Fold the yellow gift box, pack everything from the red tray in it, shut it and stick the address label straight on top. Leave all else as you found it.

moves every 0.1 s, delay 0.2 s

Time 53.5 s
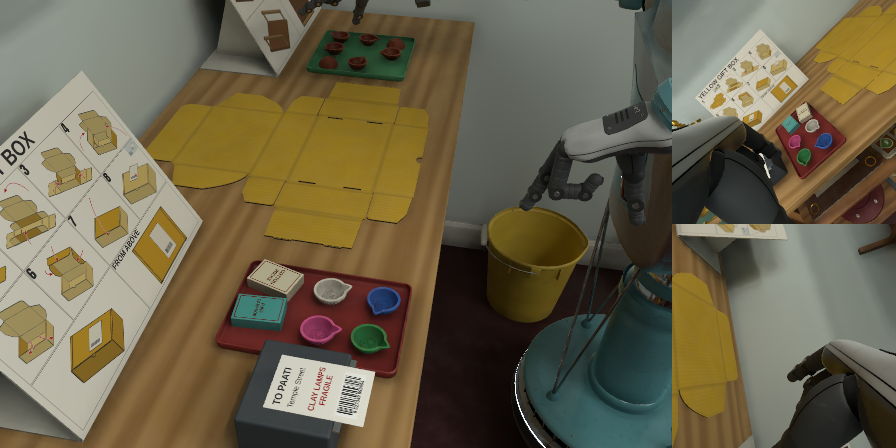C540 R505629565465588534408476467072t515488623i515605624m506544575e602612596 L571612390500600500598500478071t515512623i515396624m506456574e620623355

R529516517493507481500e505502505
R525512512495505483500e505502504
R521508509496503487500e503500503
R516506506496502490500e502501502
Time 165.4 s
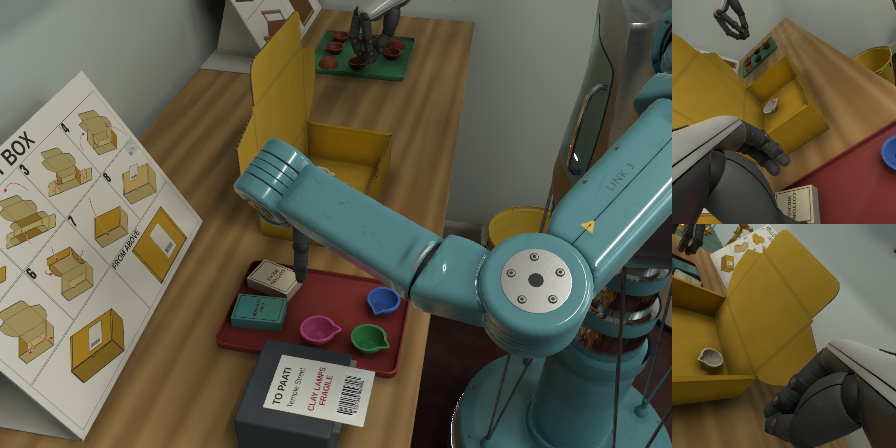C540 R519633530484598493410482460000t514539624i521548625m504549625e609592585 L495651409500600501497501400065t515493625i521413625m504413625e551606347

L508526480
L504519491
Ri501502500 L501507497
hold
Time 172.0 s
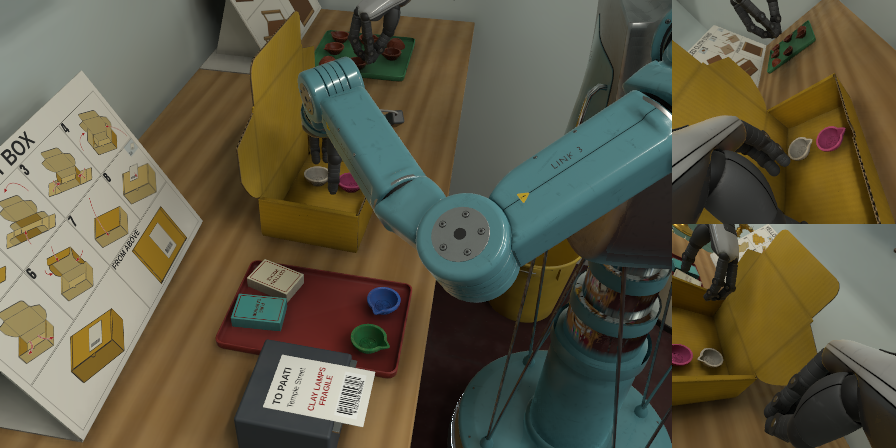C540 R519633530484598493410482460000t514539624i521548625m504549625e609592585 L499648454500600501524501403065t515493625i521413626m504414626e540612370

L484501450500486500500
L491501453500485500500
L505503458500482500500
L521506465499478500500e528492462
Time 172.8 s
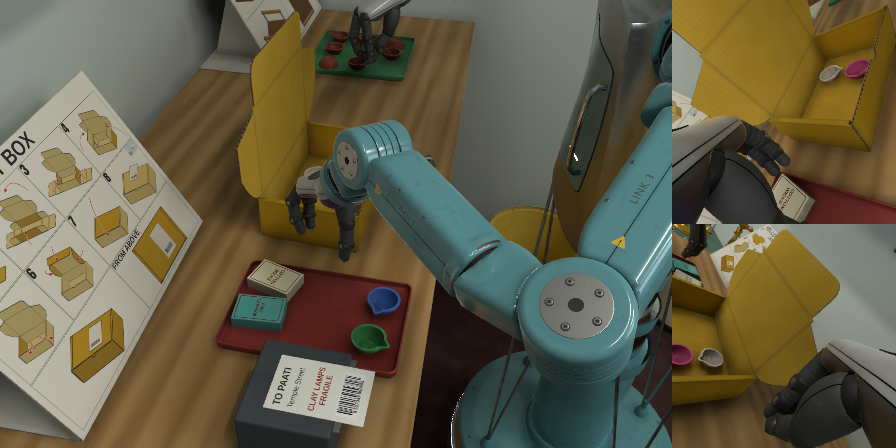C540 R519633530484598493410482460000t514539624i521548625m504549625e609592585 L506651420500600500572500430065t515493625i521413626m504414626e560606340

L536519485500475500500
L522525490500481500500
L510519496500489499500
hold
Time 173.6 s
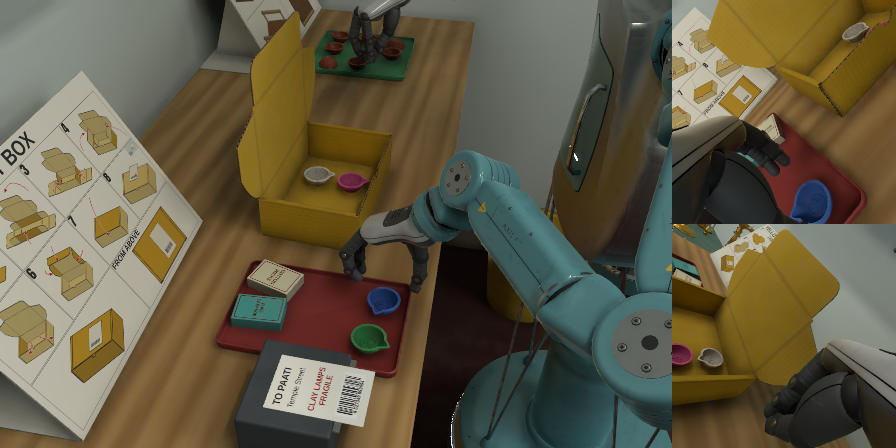C540 R519633530484598493410482460000t514539624i521548625m504549625e609592585 L522660413500600500593500462065t515493625i521413626m504414626e571609335

L499519501t500491500i500510500m500511500
L500518501t500491500i500505500m500506500
L500515500t500498499i500505499m500503499
L500510500t500497500
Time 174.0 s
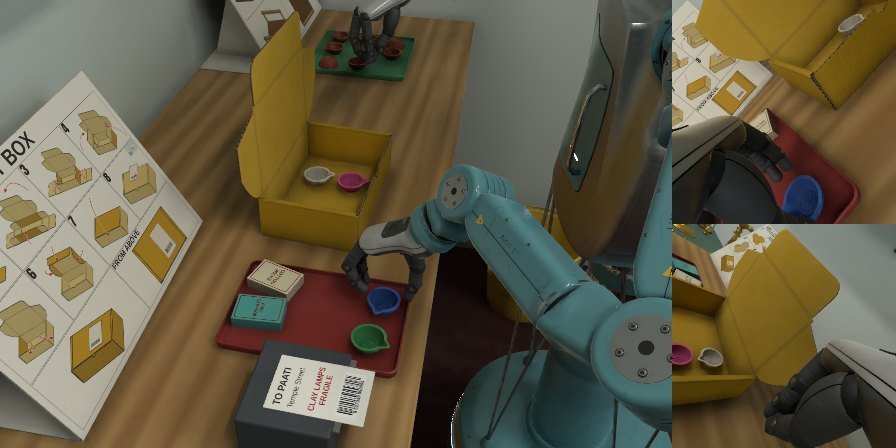C540 R519633530484598493410482460000t514539624i521548625m504549625e609592585 L522667413500600500593500462046t515485625i521422626m504425626e573612336

L500506500t500499499
Lt500494499i500504500m500503500
Lt500493499i500505500m500504500
Lt501492499i500506499
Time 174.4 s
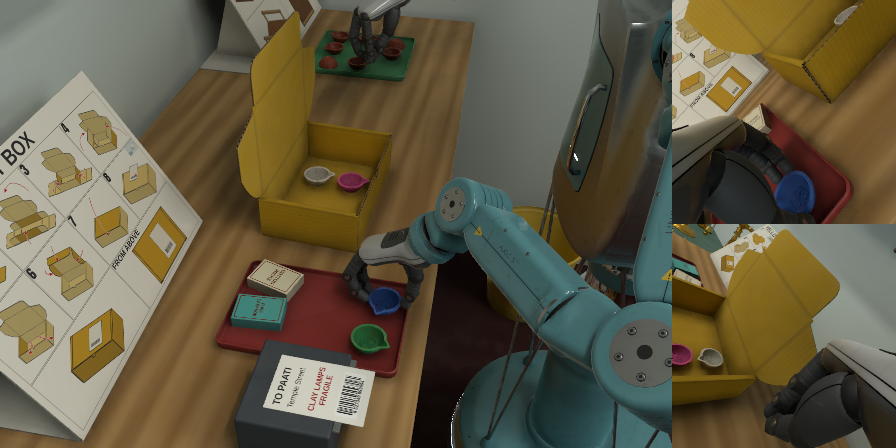C540 R519633530484598493410482460000t514539624i521548625m504549625e609592585 L522669413500600500593500462042t515483624i521425625m504426625e573613336

Lt501490499i500507499m500505499
hold
Lt501492499i500505499
L500497500t500494499i500504499m500503499
L500481500t500495500i500503500
L498464501500501500500t500496500i500502500m500502500
L491460504500506500500t500496500i500501500
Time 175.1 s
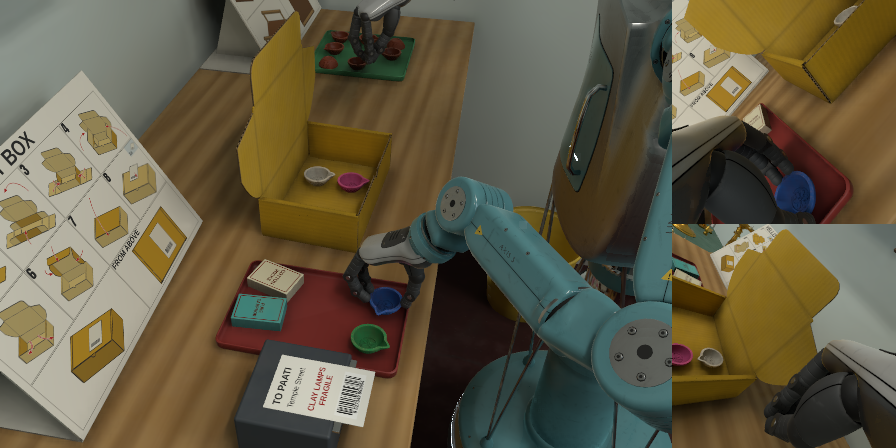C540 R519633530484598493410482460000t514539624i521548625m504549625e609592585 L522666413500600500593500462041t515483624i521427625m504427625e573612336

L482466508500511500500t500497500
L469476513500519500500
L459484518500525500500t500498500i500501500m500501500
L453488520500529500500
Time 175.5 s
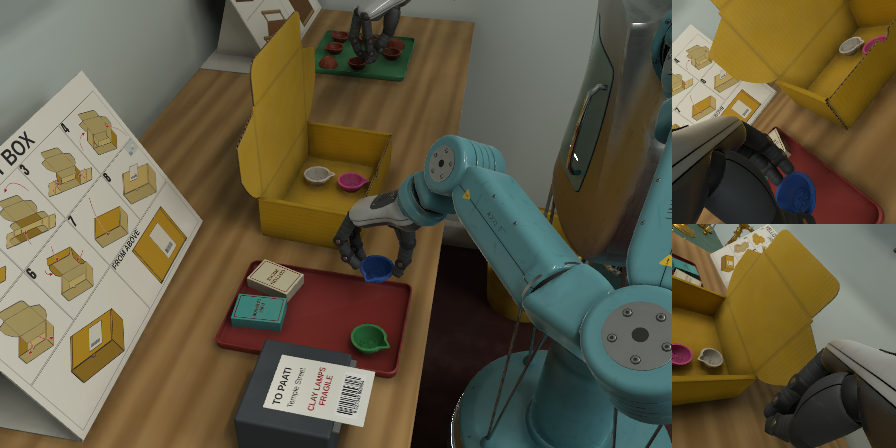C540 R519633530484598493410482460000t514539624i521548625m504549625e609592585 L515653416500600500585500448042t515484625i521426625m504427626e566607337

L452490522501530500500
L457491526501529500500
L466492531501528501500t500498499
L479494540500527501500
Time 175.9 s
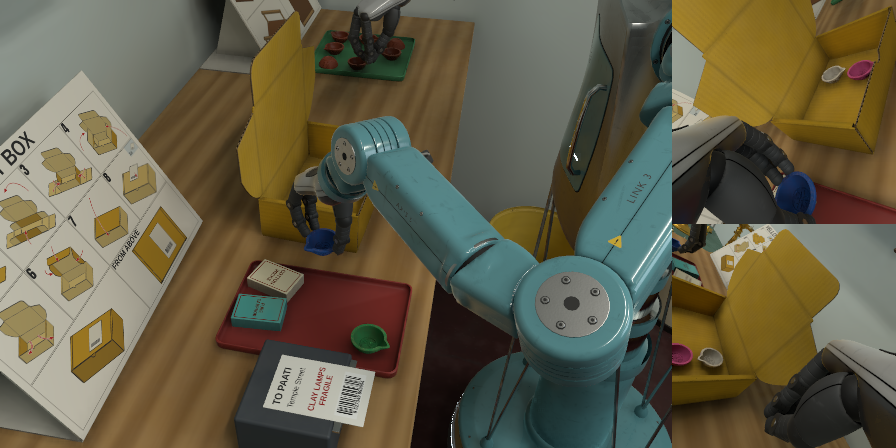C540 R519633530484598493410482460000t514539624i521548625m504549625e609592585 L496648425501600500557499418042t515484625i521426625m504427626e551608348

L489496547500526501500
L498498553500524501500
L502499555500522501500t500496500m500502499
L503504555500519501500t500495500i500502500
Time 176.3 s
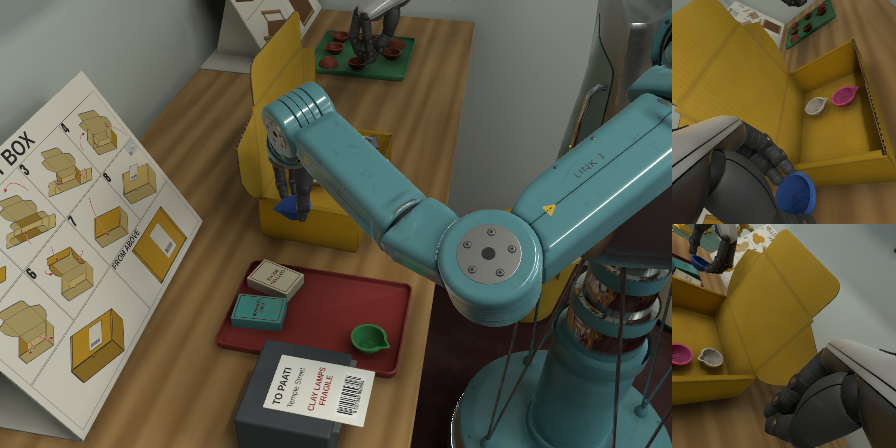C540 R519633530484598493410482460000t514539624i521548625m504549625e609592585 L490646444501600500523500403042t515484624i521426625m504427626e539609367

L503511553500515500500
L502522545500510500500
L502531533500505501500t500496500
L501538517500502501500t500497500
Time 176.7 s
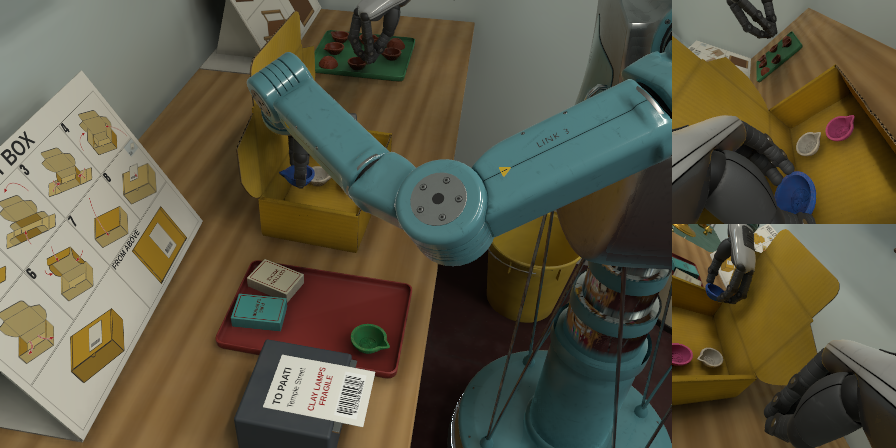C540 R519633530484598493410482460000t514539624i521548625m504549625e609592585 L491651466501600500500500400042t515483624i521426626m504427625e533609388

L500541505t500498500i500501500
L500534500
L500522500
L500510500t500498500
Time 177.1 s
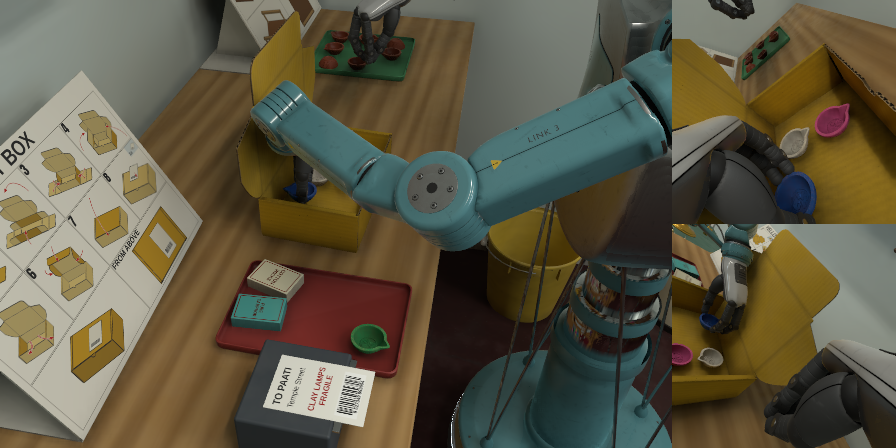C540 R519633530484598493410482460000t514539624i521548625m504549625e609592585 L491667470500600500498500400042t515484625i521426626m504427625e536614395

hold
hold
hold
L499501500t500499500m500501500
L499503500t500499500i500499500m500499500
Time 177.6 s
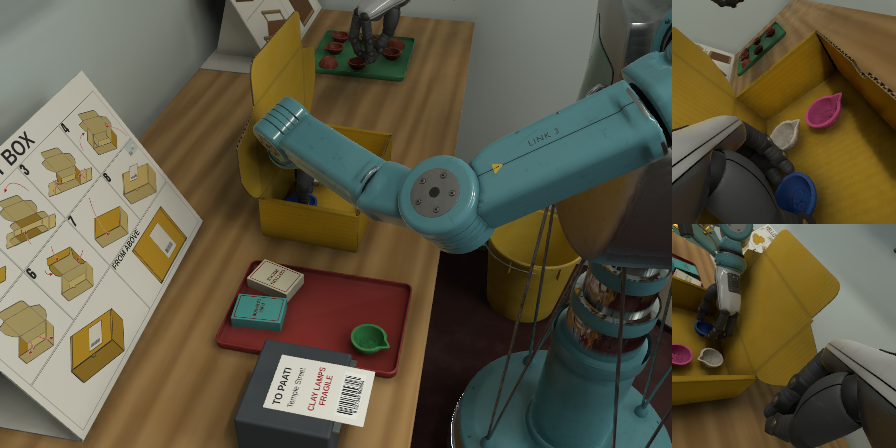C540 R519633530484598493410482460000t514539624i521548625m504549625e609592585 L491669471500600500498500400042t515484625i521426626m504427625e536615395

Lt500501500
Lt500502500i500498500m500498500
Lt500503500i500497500m500498500
L501497500t500503500i500497500m500497500e498497496
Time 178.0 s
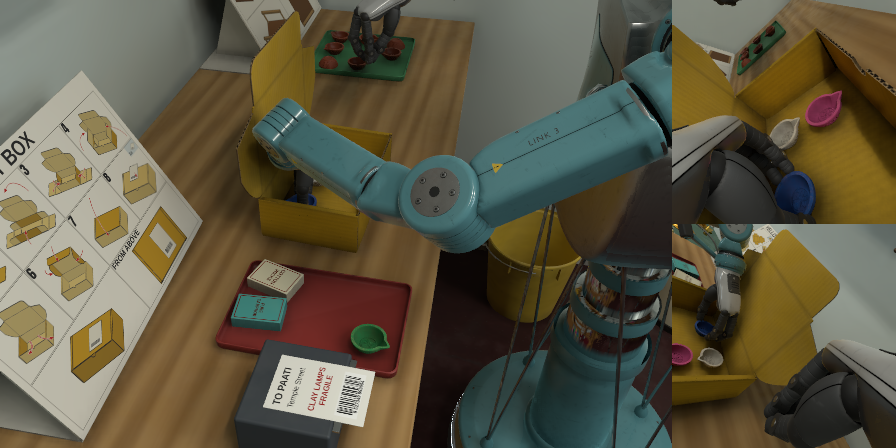C540 R519633530484598493410482460000t514539624i521548625m504549625e609592585 L491670470500600500498500400044t515485625i521425626m504426625e536615396

L504478499t500508500i500491500m500490500e495492489
L506458497t500508500i500490500m500489500e493487484
L505451492t500505500e493485482
L504457486500501499500e494486481
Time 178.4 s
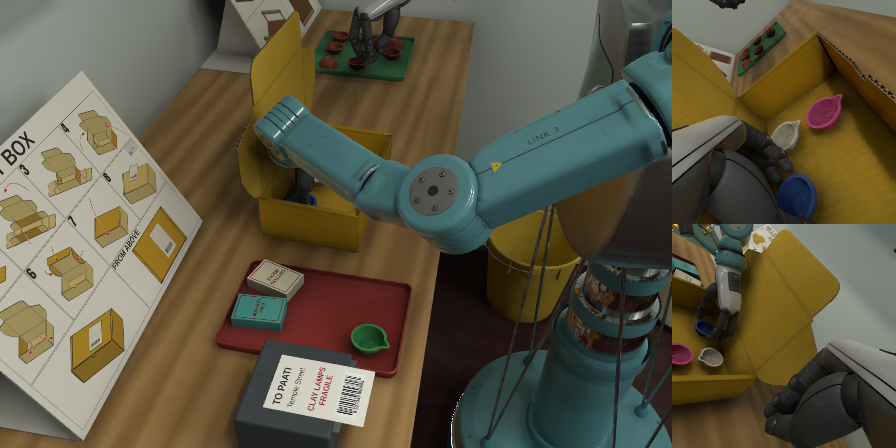C540 R519633530484598493410482460000t514539624i521548625m504549625e609592585 L492664470500600500498500400056t515490625i521419626m504419625e535613392

L500471473500503499500
L497485460500504499500
L494494450500505500500
L493498446500506500500
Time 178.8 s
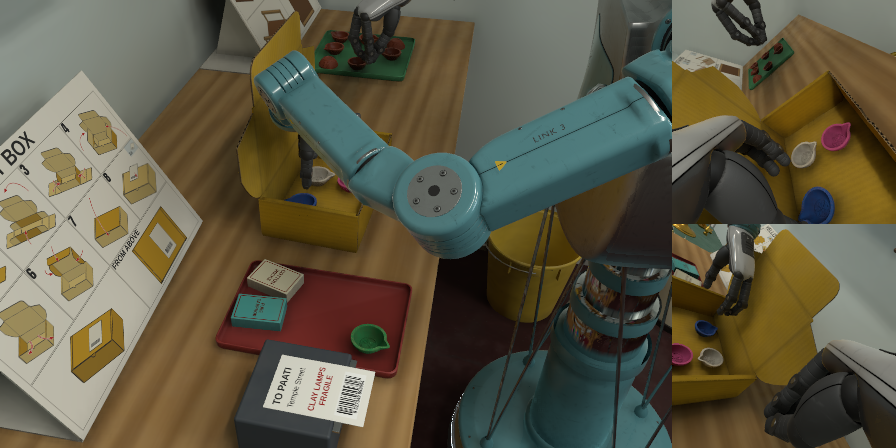C540 R519633530484598493410482460000t514539624i521548625m504549625e609592585 L493649462500600500496500400065t515494625i521413626m504414625e534608382

L493500445500506500500
L495500446500506499500
L502502448500506499500
L510503451499506500500
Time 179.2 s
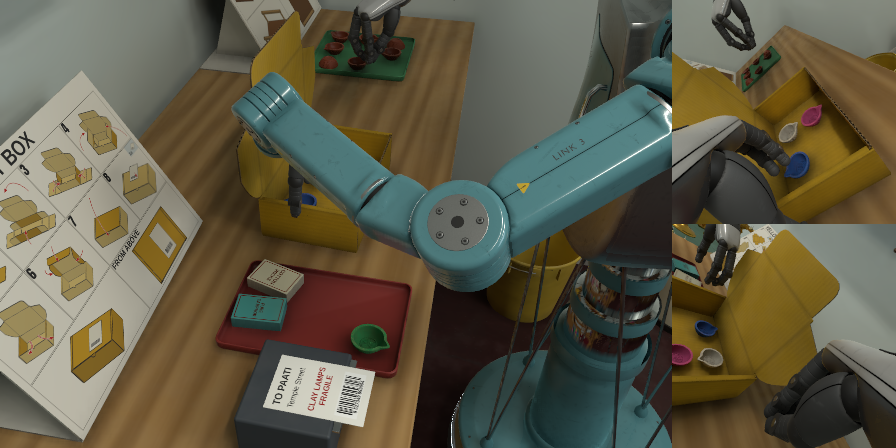C540 R519633530484598493410482460000t514539624i521548625m504549625e609592585 L490647440499600500488500401065t515494625i521413626m504414625e537607368

L520505454499507500500
L527507456500507499500e523495462
L532508457500508499500
L535508458500508500500
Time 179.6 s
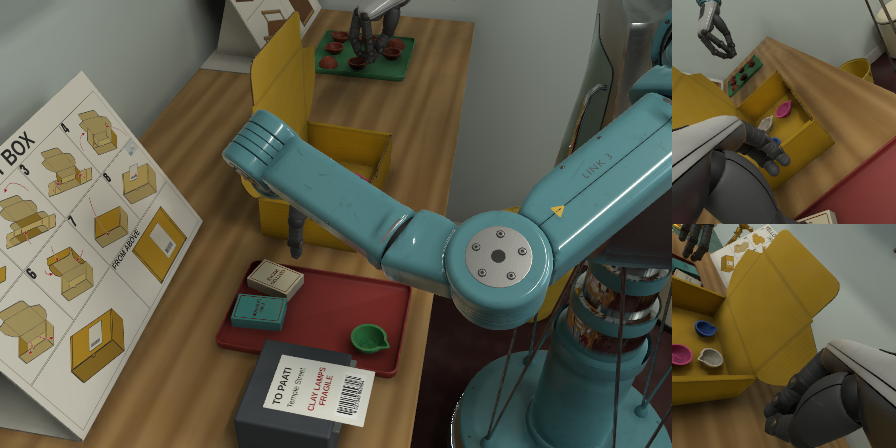C540 R519633530484598493410482460000t514539624i521548625m504549625e609592585 L496649419500600500478500402065t515494625i521413626m504414625e546606353

L535508459500508500500
L533510461500507499500
L525518471499506499500
L515525482499505499500
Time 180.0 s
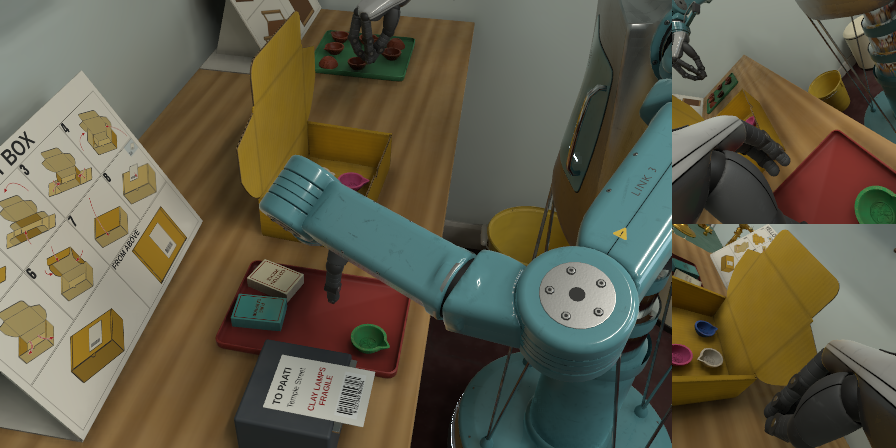C540 R519633530484598493410482460000t514539624i521548625m504549625e609592585 L510652402499600501467500405065t515494625i521413626m504414625e558602338

L507519492
hold
hold
hold
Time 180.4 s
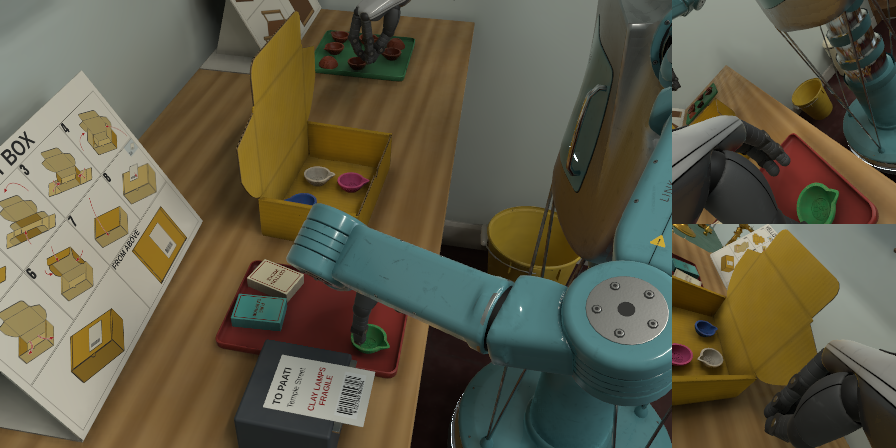C540 R519633530484598493410482460000t514539624i521548625m504549625e609592585 L516660395500600500462500407065t515494625i521413626m504414625e562602336

L500508500t500496500i500505500m501506500
L500515500t500490500i500510500m501511500
L500518500t500489500i500511500m500511500
L500517499t500491500i500505500m500505500
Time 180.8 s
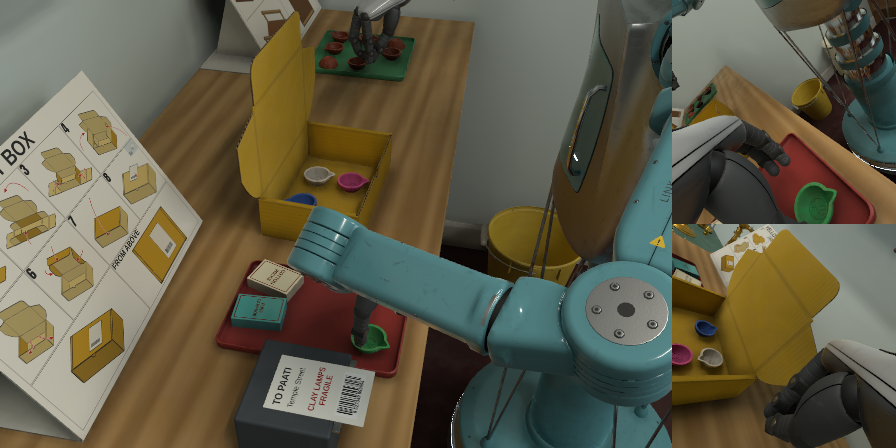C540 R519633530484598493410482460000t514539624i521548625m504549625e609592585 L516662395500600500462500407061t515492625i521416626m504416625e562603337

L500515500t500497500i500504500m500503500
L500511500t500501500m500501500
L500506500t500497499i500505499m500503499
Lt500494499i500505499
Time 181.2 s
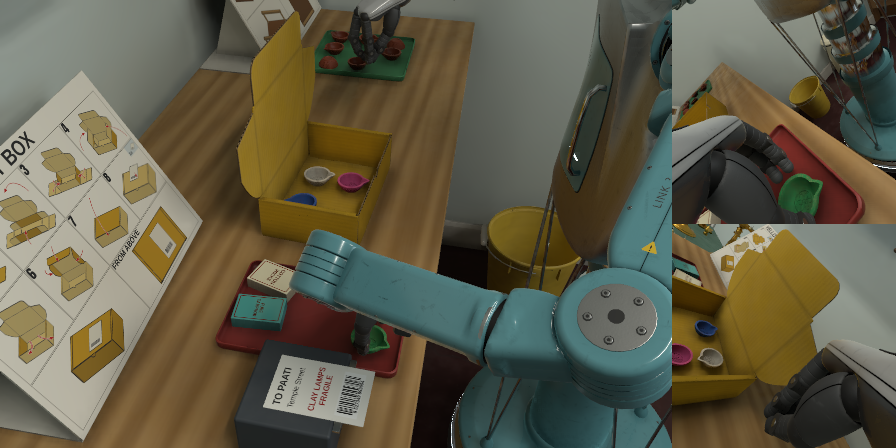C540 R519633530484598493410482460000t514539624i521548625m504549625e609592585 L516668395500600500462500407043t515483625i521424626m504425625e562606338

Lt500491498i500506499m500504499
Lt501491499i499506499
Lt501492499
Lt501493499i499505499m500503500
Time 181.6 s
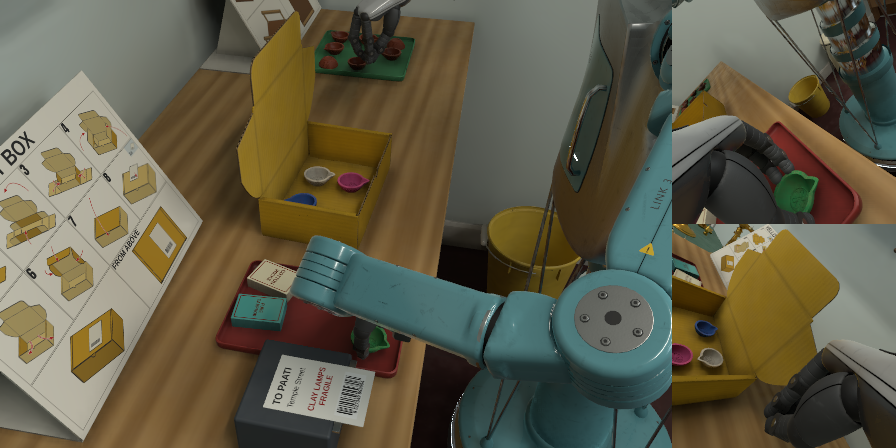C540 R519633530484598493410482460000t514539624i521548625m504549625e609592585 L516669395500600500462500407041t515482624i521426625m504426625e562606338

Lt500494499
L500497500t500495500i500504500m500502500
L500482500t500496500i500503500
L499466501
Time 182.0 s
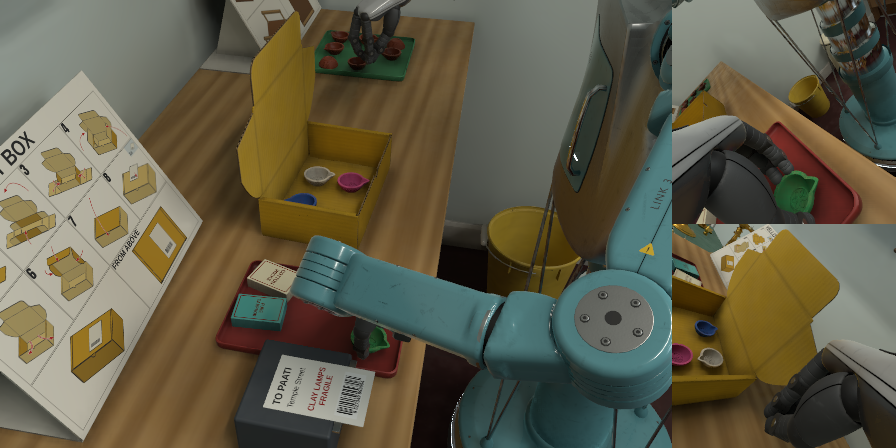C540 R519633530484598493410482460000t514539624i521548625m504549625e609592585 L516669395500600500462500407041t515483624i521426625m504426625e562606338

L495461506500499500500t500496500i500502500
L489467514500498500500t500497500m500501500
L480476524500496500500t500498500e481501515
L472484532500494500500i500501500e474506524
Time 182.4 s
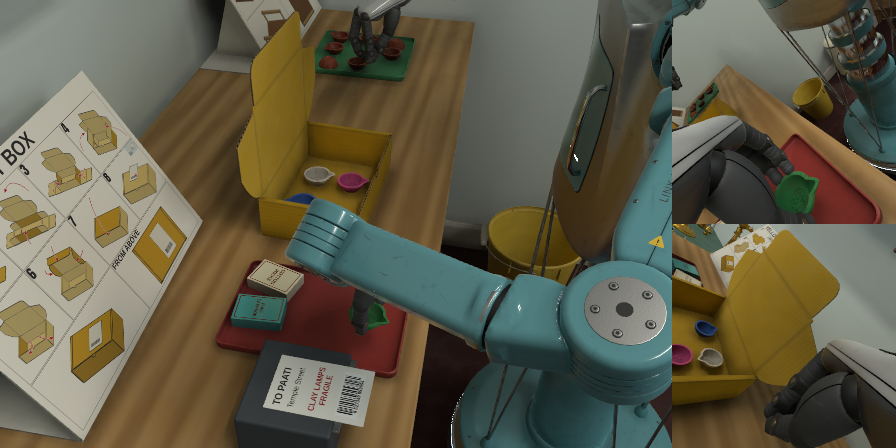C540 R520633530484598493410482460000t514539624i521548625m504549625e609592585 L514655398500600500464500407042t515483625i521426626m504426625e560602337

L468489538501492500500
L467492541501492500500
L467492541500492500500t500499500
L469492542500492501500
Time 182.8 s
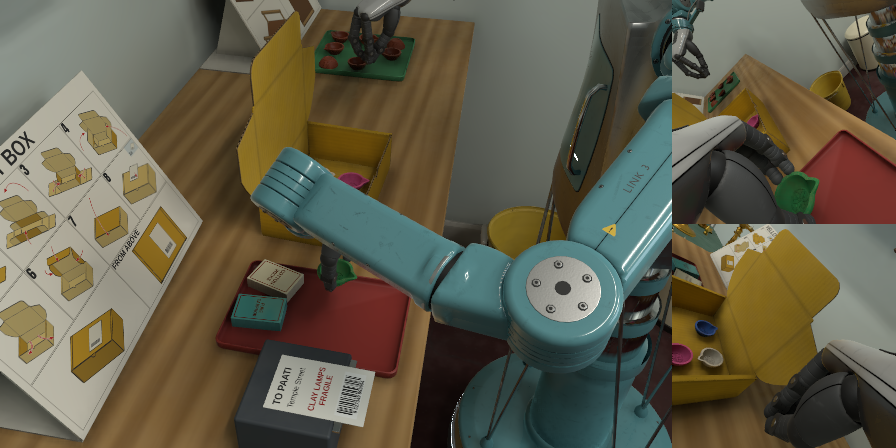C540 R519633530484598493410482460000t514539624i521548625m504549625e609592585 L502650412501600500473500404042t515484625i521426626m504426625e549605349

L479493543500492501500
L491494544500492501500
L505496545500493501500
L516498546500493501500
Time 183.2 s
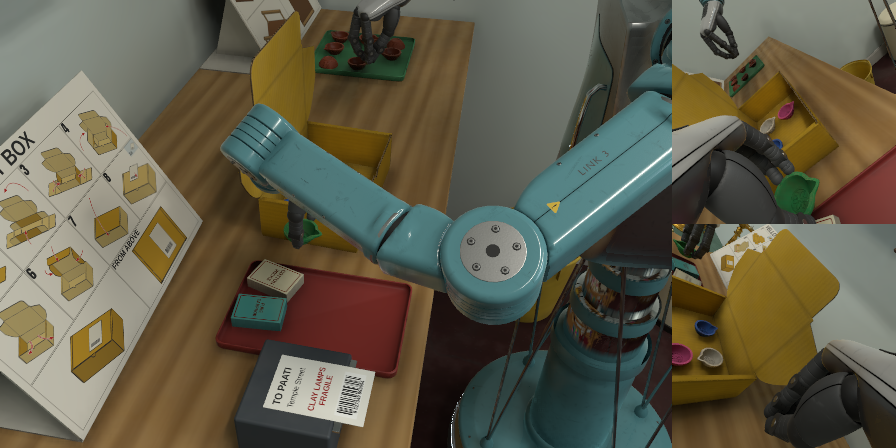C540 R519633530484598493410482460000t514539624i521548625m504549625e609592585 L493647430501600500484500401043t515484625i521426626m504426625e540606363

L522499547501493500500
L524501547501494500500e496507517
L522507547501495500500
L518514545500496500500
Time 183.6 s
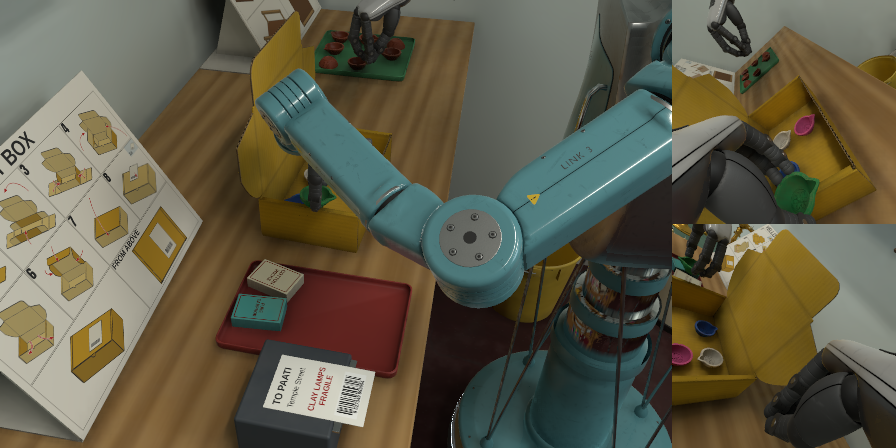C540 R519633530484598493410482460000t514539624i521548625m504549625e609592585 L500646450500600500494500400043t515484625i521426626m504426625e538610370

L513524536
L508531525500499500500
L504537512
L501539504
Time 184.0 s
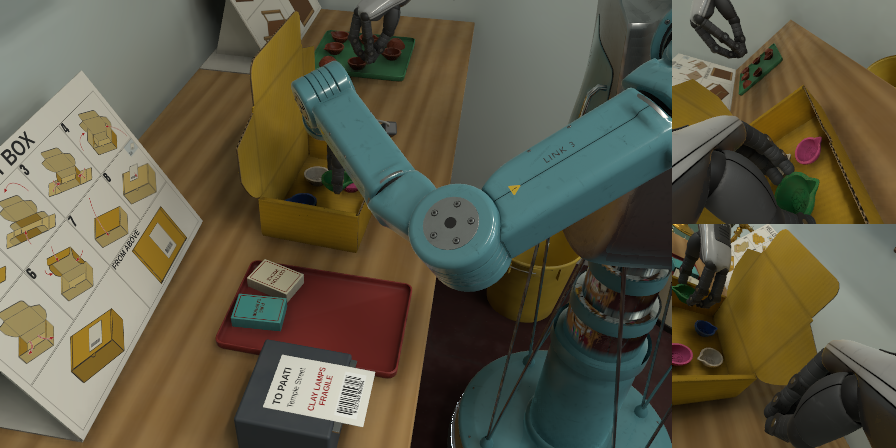C540 R519633530484598493410482460000t514539624i521548625m504549625e609592585 L506655465501600499498499400043t515484625i521426626m504426625e538615380

L500531500
L500520499
L500509499
L500503500
